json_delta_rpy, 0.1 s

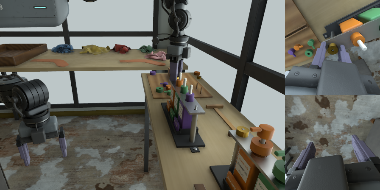R 391 24 750, 0 0 -100, 0 -100 0, 94. L 315 515 930, 0 0 -100, 59 -80 0, 34. Base. Camera 938 128 1163, -85 34 -40, 37 93 1

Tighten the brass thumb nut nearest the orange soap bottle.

{"left": {"grip": 0.19}}
